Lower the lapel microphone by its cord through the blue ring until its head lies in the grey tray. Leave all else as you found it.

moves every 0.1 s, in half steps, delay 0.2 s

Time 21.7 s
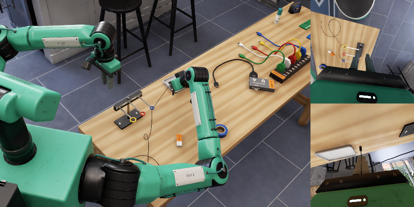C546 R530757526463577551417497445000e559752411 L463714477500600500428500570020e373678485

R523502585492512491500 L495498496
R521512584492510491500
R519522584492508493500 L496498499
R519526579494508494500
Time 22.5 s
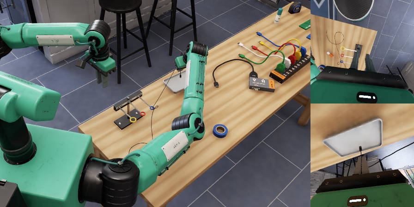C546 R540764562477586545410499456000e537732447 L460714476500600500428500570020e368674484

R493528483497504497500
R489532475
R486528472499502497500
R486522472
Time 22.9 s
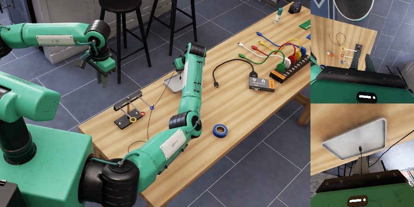C546 R539769560479588544409500458000e537735445 L460714476500600500428500570020e368674484

R486520472
R492514480
R494508487
hold
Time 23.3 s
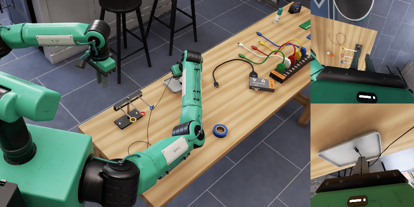C546 R537774555480588543409500459000e540742440 L460714476500600500428500570020e368674484

hold
hold
hold
R497496497500500500520
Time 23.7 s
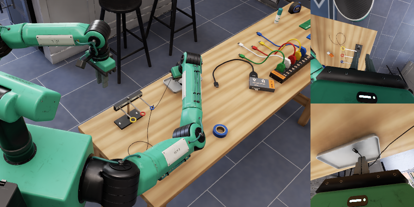C546 R537775555480588543409500459000e541742440 L460714476500600500428500570020e368674484

hold
hold
R498498499
R499494497
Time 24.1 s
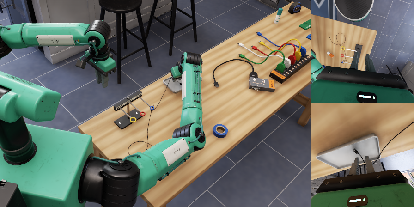C546 R537774555480588543409500458020e541742440 L460714476500600500428500570020e368674484

R502480488
R509462478
R522446465
R531434455
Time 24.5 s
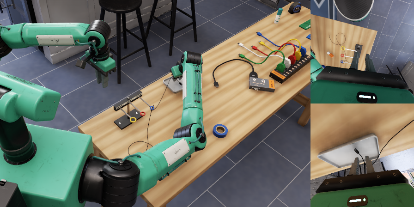C546 R538771553480588543409500459020e543742438 L460714476500600500428500570020e368674484

R544436449
R551440445
R553442446
R545450451
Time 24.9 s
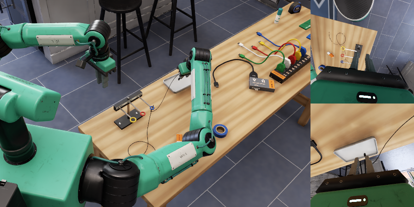C546 R547758543480588544409500459020e552740431 L460714476500600500428500570020e368674484

R532462466
R519476479
R507488490
hold
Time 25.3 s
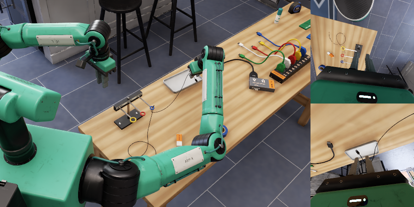C546 R554750536480588544409500459020e556738427 L460714476500600500428500570020e368674484

hold
hold
hold
hold
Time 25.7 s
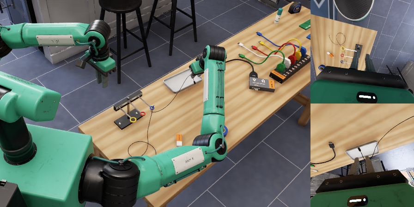C546 R555750535480588543409500458020e557737426 L460714476500600500428500570020e368674484

hold
hold
hold
hold
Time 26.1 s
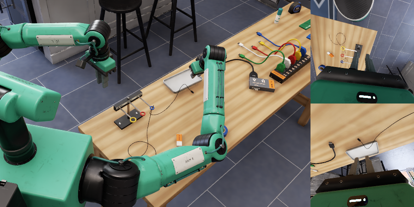C546 R555750535480588543409500458020e557737426 L460714476500600500428500570020e368674484

hold
hold
hold
hold
